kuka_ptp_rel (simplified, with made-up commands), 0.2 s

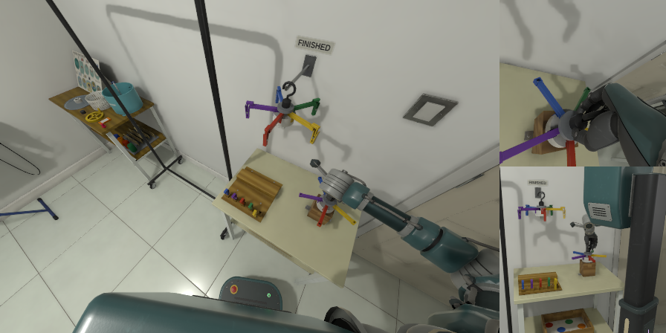R joints 38 57 -63 112 23 -94 107, 478 -286 174, -1 0 -100, 57 -82 -1, 20, tips 15 29 124, 21 65 126, 4 63 126, -12 58 122, -28 60 109. Torso joints 840. Base. Camera 127 5 788, 60 8 -80, 13 -99 0

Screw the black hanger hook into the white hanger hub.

PTP_REL {A1 0.05, A2 -0.04, A3 -0.04, A4 -0.03, A5 0.00, A6 -0.03, A7 0.00}
GRIP(4.5)
SET_thumb({thumb_x 0.0, thumb_y -1.3, thumb_z 0.6})
SET_index({index_x -0.2, index_y 1.4, index_z 0.3})
